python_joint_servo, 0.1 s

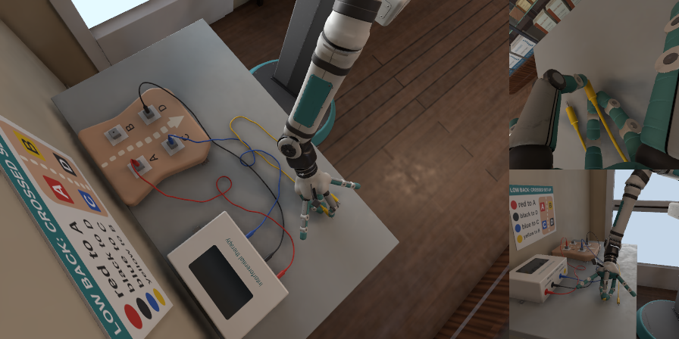R joints -26 70 91 108 41 24, 555 417 22, 12 76 -64, -11 -63 -77, 16, tips 0 -29 148, 113 -37 129, 7 7 147, -7 7 147, -113 -37 129. Torso joints 760. Base. Camera 835 265 804, -29 -10 -95, -64 76 11
arm.servo_j([-0.454, 1.214, 1.591, 1.891, 0.718, 0.423])
arm.gripper.move(0.016)
arm.move_thumb(0.000, -0.029, 0.148)
arm.move_index(0.113, -0.037, 0.129)
arm.move_middle(0.007, 0.007, 0.147)
arm.move_ring(-0.007, 0.007, 0.147)
arm.move_little(-0.113, -0.037, 0.129)
torso.move(0.760)
base.move(0.000, 0.000, 0.000)

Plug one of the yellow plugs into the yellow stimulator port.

arm.servo_j([-0.455, 1.214, 1.591, 1.892, 0.718, 0.422])
arm.gripper.move(0.007)
arm.move_thumb(0.000, -0.017, 0.147)
arm.move_middle(0.004, 0.006, 0.146)
arm.move_ring(-0.004, 0.006, 0.147)
